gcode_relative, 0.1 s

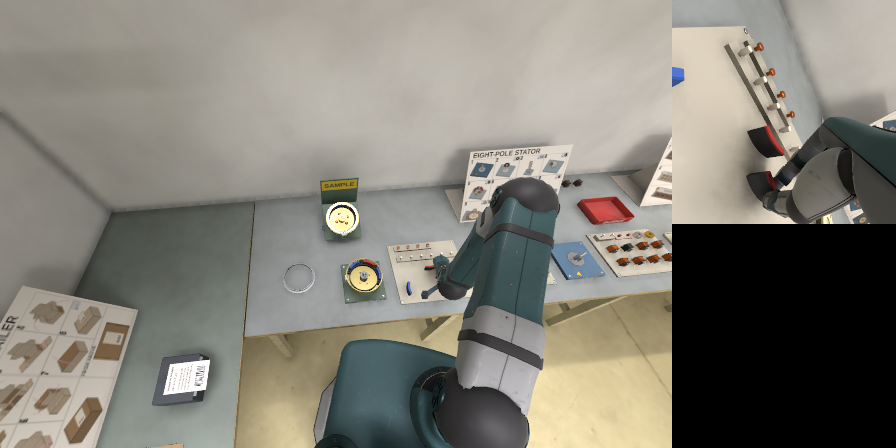R 514 -90 838, 16 -39 -91, 95 30 4, 0, tips 15 34 125, 16 52 126, 7 44 64. Base. Head 14 55. Camera 10 190 1758, 56 14 -82, 24 -97 0

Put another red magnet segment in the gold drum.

G91 G1 X-0.1 Y0.0 Z2.0
